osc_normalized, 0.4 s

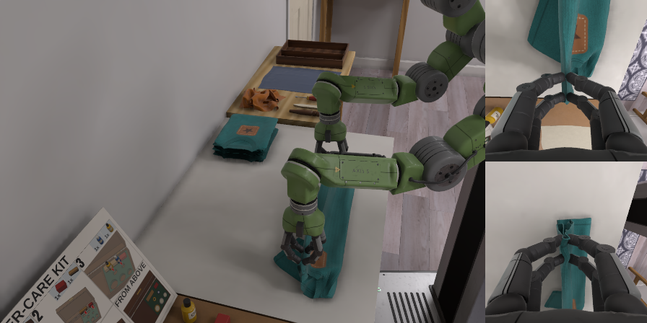R 366 -102 106, -10 2 -100, -96 25 10, 0, tips 18 -9 145, 18 7 144, -18 8 144, -18 -9 145. L 476 297 116, -2 0 -100, -97 25 2, 0, tips 19 7 145, 18 -8 145, -18 -8 145, -18 8 145. Base. Camera 538 1052 916, 8 -82 -57, -100 -6 -5

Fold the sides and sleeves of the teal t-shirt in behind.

[0.130, -0.033, -0.133, 0.019, 0.073, 0.004, 1.00, 0.000, 0.000, 0.000, 0.000, 0.000, 0.000, 0.000, 0.000, 0.000, 0.000, 0.000, 0.000, 0.144, -0.039, -0.142, 0.012, 0.035, 0.001, 1.00, 0.000, 0.000, 0.000, 0.000, 0.000, 0.000, 0.000, 0.000, 0.000, 0.000, 0.000, 0.000, 0.000, 0.000, 0.000]
